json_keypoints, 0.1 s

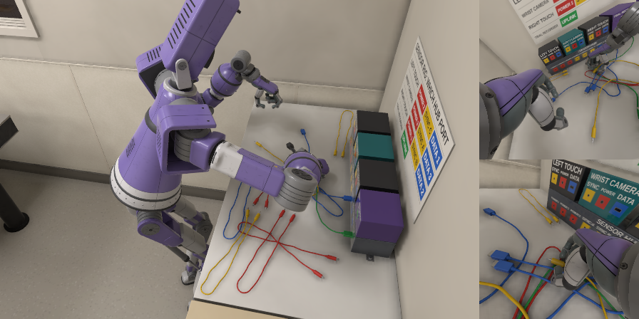R 506 -108 9, -1 33 -95, 100 0 -1, 10, tips 17 29 106, 18 65 108, 7 43 74, -10 40 66. L 421 153 169, -2 -17 -98, -89 45 -6, 14, tips 17 -26 107, 17 -68 108, 6 -43 74, -10 -40 66. Base. Camera -40 -968 1041, 20 69 -69, 95 -31 -3
{"right": {"points": [507.0, -147.0, 122.6, 491.1, -108.0, 9.2, 521.3, -107.9, 9.0], "thumb": [17.4, 29.1, 106.3], "index": [17.9, 65.2, 107.5], "middle": [6.6, 43.3, 74.0], "ring": [-9.9, 40.3, 65.8]}, "left": {"points": [422.5, 173.7, 287.4, 405.3, 160.7, 168.1, 435.9, 145.3, 170.3], "thumb": [17.0, -26.3, 106.6], "index": [17.3, -67.9, 107.9], "middle": [6.2, -43.4, 74.3], "ring": [-9.9, -40.0, 65.7]}, "base": [0.0, 0.0, 0.000]}

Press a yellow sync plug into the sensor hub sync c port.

{"right": {"points": [506.1, -147.1, 116.1, 490.3, -108.1, 2.7, 520.6, -108.0, 2.6], "thumb": [17.3, 28.8, 106.2], "index": [17.4, 65.1, 107.4], "middle": [5.7, 43.1, 73.7], "ring": [-9.9, 40.3, 65.9]}, "left": {"points": [422.5, 173.8, 287.3, 405.5, 160.8, 168.0, 435.8, 145.5, 170.3], "thumb": [16.8, -26.3, 105.8], "middle": [6.2, -43.6, 73.8], "ring": [-10.5, -40.1, 65.3]}, "base": [-0.1, 0.3, 0.000]}
